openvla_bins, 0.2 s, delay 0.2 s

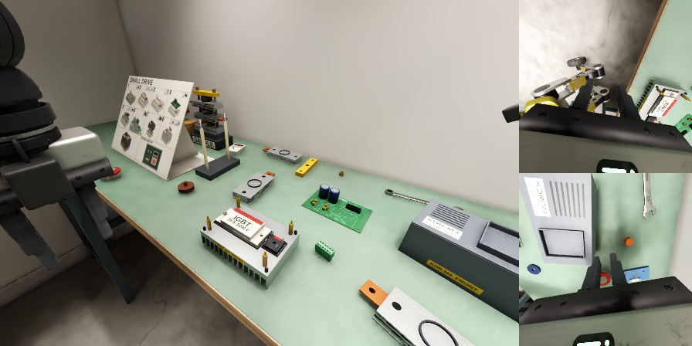R 455 51 324, 0 87 50, 58 -41 71, 18. L -215 80 237, 0 87 50, 59 -40 70, 42. Base. Camera 328, 0 -87 -50

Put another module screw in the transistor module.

163 140 130 128 128 128 41 128 128 128 128 128 128 98 128 128 128
